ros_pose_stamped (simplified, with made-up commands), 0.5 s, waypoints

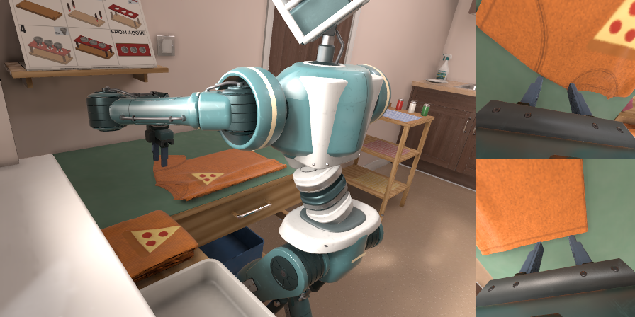R 505 -202 64, 0 0 -100, 100 6 0, 50. L 477 234 65, 0 1 -100, -100 -5 0, 50. Base. Camera -465 638 516, 72 -57 -39, -60 -80 7
right_pose: {position: {x: 0.5046, y: -0.2017, z: 0.0644}, orientation: {x: -0.686, y: -0.727, z: 0.000, w: 0.003}}
right_gripper: {position: 0.0504}
left_pose: {position: {x: 0.4770, y: 0.2342, z: 0.0652}, orientation: {x: -0.725, y: 0.689, z: 0.002, w: 0.005}}
left_gripper: {position: 0.0496}
base: {forward: 0.0000, left: 0.0000, turn_left: 0.000}

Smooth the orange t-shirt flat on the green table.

right_pose: {position: {x: 0.5025, y: -0.2027, z: 0.0158}, orientation: {x: -0.686, y: -0.727, z: -0.001, w: 0.002}}
left_pose: {position: {x: 0.4736, y: 0.2337, z: 0.0162}, orientation: {x: -0.722, y: 0.692, z: 0.002, w: 0.004}}
base: {forward: -0.0001, left: 0.0000, turn_left: 0.000}
